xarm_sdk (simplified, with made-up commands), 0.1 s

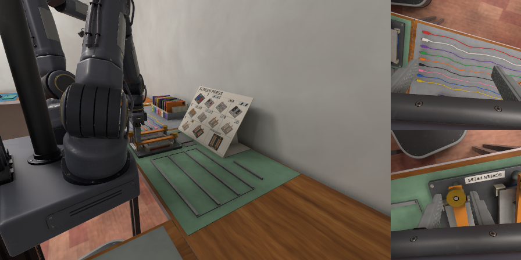R 292 93 78, 0 0 -100, 27 96 0, 40. L 321 482 364, 0 0 -100, 0 100 0, 110. Base. Camera -60 -624 408, 66 66 -35, 72 -69 4
right.set_servo_cartesian([292.0, 93.1, 77.7, 179.9, 0.0, 164.1])
right.set_gripper_position(312)
left.set_servo_cartesian([320.6, 481.9, 364.5, -179.9, -0.1, -180.0])
left.set_gripper_position(850)
base.move(0.0, 0.0, 0.0)

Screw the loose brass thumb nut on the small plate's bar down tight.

right.set_servo_cartesian([292.1, 93.4, 114.4, 179.8, 0.0, 164.1])
left.set_servo_cartesian([320.6, 481.9, 364.4, -180.0, -0.1, -180.0])
